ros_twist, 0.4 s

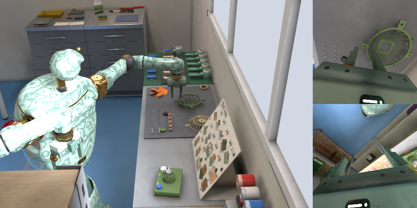R 379 -259 278, 0 0 -100, 0 100 0, 110. L 316 700 85, 0 0 -100, 83 56 0, 40. Base. Camera 1203 -938 1113, -46 73 -50, 86 52 -3

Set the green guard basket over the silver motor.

right_twist: {linear: {x: 0.000, y: 0.000, z: 0.000}, angular: {x: 0.00, y: 0.00, z: 0.00}}
right_gripper: {position: 0.110}
left_twist: {linear: {x: -0.005, y: 0.009, z: -0.018}, angular: {x: 0.00, y: 0.00, z: 0.00}}
left_gripper: {position: 0.040}
cmd_vel: {linear: {x: 0.000, y: 0.000}, angular: {z: 0.000}}
